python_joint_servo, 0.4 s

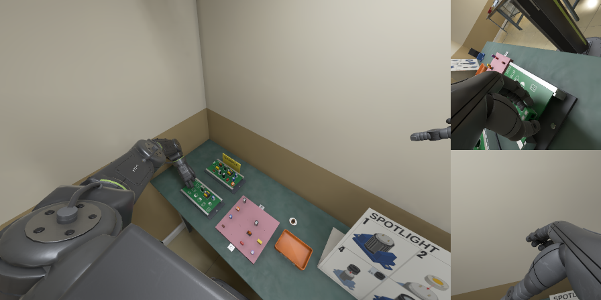R joints 142 62 -113 134 -110 68 -45, 480 -162 582, 46 57 -68, 77 -64 -1, 81, tips 13 -10 103, 18 89 104, 3 90 105, -11 90 102, -24 88 86. L joints 56 41 -120 23 161 -80 -162, 426 417 42, 11 -12 -99, 49 87 -5, 22, tips 12 -23 104, 19 -57 105, 5 -57 105, -8 -34 51, -18 -33 47. Torso joints 906. Base. Camera 123 40 757, 60 34 -73, 49 -87 0
right.servo_j([2.477, 1.080, -1.974, 2.343, -1.926, 1.190, -0.791])
right.gripper.move(0.081)
right.move_thumb(0.013, -0.010, 0.103)
right.move_index(0.018, 0.089, 0.104)
right.move_middle(0.003, 0.090, 0.105)
right.move_ring(-0.011, 0.090, 0.102)
right.move_little(-0.024, 0.088, 0.086)
left.servo_j([0.985, 0.709, -2.099, 0.404, 2.803, -1.404, -2.833])
left.gripper.move(0.022)
left.move_thumb(0.012, -0.023, 0.104)
left.move_index(0.019, -0.057, 0.105)
left.move_middle(0.005, -0.057, 0.105)
left.move_ring(-0.008, -0.034, 0.051)
left.move_little(-0.018, -0.033, 0.047)
torso.move(0.906)
base.move(0.000, 0.000, 0.000)

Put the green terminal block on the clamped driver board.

left.servo_j([1.034, 0.766, -2.112, 0.527, 2.780, -1.353, -2.804])
left.gripper.move(0.026)
left.move_thumb(0.013, -0.020, 0.104)
left.move_index(0.020, -0.063, 0.106)
left.move_middle(0.005, -0.059, 0.105)
left.move_ring(-0.008, -0.034, 0.055)
left.move_little(-0.018, -0.033, 0.050)
